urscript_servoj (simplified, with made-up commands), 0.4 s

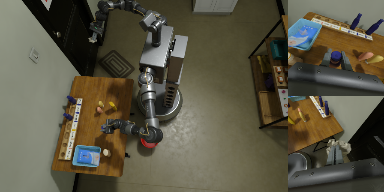R joints 83 34 -65 88 -66 3 -122, 647 -117 1017, 30 64 -71, 95 -18 24, 2. L joints 92 115 -125 126 -7 -28 -93, 358 608 871, 76 20 -62, 26 -97 0, 28. Torso joints 687. Base. Camera -123 810 2344, 14 -35 -93, -97 -24 -5
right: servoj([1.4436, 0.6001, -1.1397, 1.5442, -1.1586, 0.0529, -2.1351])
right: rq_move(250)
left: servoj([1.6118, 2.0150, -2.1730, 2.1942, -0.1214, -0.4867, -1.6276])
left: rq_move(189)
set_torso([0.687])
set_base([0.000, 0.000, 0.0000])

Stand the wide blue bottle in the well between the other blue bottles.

right: servoj([1.4421, 0.6008, -1.1395, 1.5438, -1.1572, 0.0531, -2.1358])
right: rq_move(254)
left: servoj([1.6710, 1.6789, -2.1801, 2.1886, -0.2324, -0.7957, -1.2988])
left: rq_move(215)
set_base([0.000, 0.000, -0.0002])
